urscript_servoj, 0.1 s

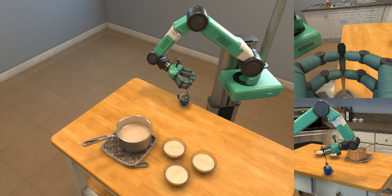R joints 104 48 98 27 101 -71, 94 -323 170, 64 69 -33, 72 -69 -5, 7, tips 18 -12 130, 18 10 130, -18 9 129, -18 -10 130. Torso joints 870. Camera 1124 -741 985, -75 13 -64, 16 99 0
servoj([1.8177, 0.8340, 1.7118, 0.4739, 1.7613, -1.2455])
rq_move(241)
set_thumb([0.018, -0.012, 0.130])
set_index([0.018, 0.010, 0.130])
set_middle([-0.018, 0.009, 0.129])
set_ring([-0.018, -0.010, 0.130])
set_torso([0.870])

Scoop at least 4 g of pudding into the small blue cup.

servoj([1.8230, 0.8553, 1.6872, 0.4779, 1.7949, -1.2442])
rq_move(255)
set_thumb([0.018, -0.010, 0.128])
set_index([0.018, 0.008, 0.129])
set_middle([-0.018, 0.006, 0.127])
set_ring([-0.018, -0.009, 0.130])
